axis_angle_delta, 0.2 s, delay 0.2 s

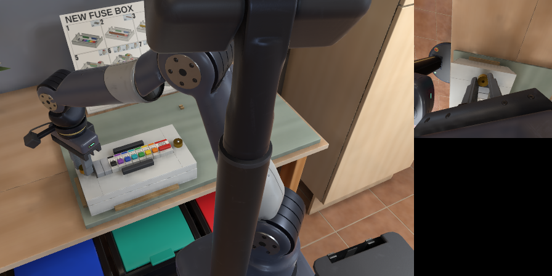R 381 327 108, -1 0 -100, 84 55 -1, 23. Camera -290 292 806, 66 -28 -70, -36 -93 3

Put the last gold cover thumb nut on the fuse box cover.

position: -0.1 0.0 -0.3; rotation: 0.04 -1.00 -0.02 0.1; gripper: 0.0
